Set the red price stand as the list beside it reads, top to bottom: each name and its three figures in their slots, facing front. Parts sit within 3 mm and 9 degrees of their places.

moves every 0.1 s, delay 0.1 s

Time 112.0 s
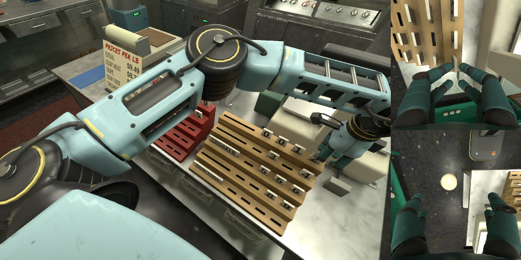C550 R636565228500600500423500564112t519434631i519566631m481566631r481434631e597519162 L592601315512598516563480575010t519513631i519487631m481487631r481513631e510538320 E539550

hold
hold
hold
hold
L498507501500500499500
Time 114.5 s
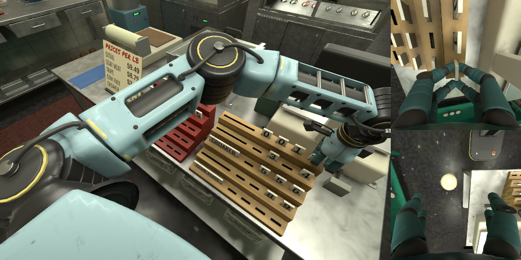C550 R636565228500600500423500564112t519434631i519566631m481566631r481434631e598519162 L592608315513598516563479575000t519509631i519492631m481495630r481505630e510541321 E539550

L496480498
L491470496
L484465496500500501500
L469465501500500502500
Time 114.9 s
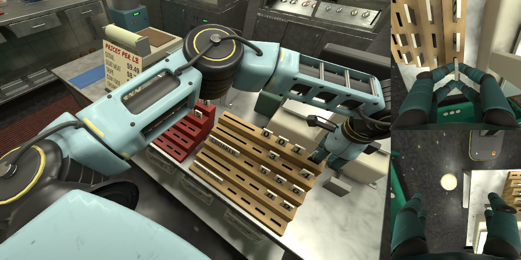C550 R636565228500600500423500564112t519434631i519566631m481566631r481434631e597519162 L591602315513598516563479575000t519509631i519492631m481495630r481505630e509539321 E539550

L454470509500499503500
L443482519
L437494526500499503500
L436505531500500504500
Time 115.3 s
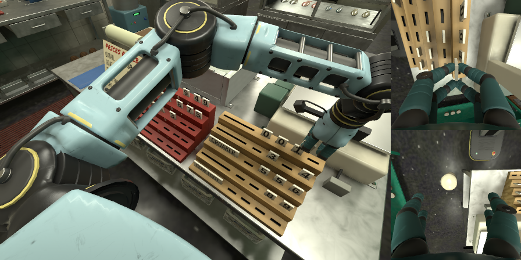C550 R636565228500600500423500564112t519434631i519566631m481566631r481434631e597519162 L578593318512598517563480575000t519509631i519492631m481495630r481505630e499532328 E539550

L436511532
L436514533499500504500
L436515533499499504500e445504518
L436516534500499505500e445505514
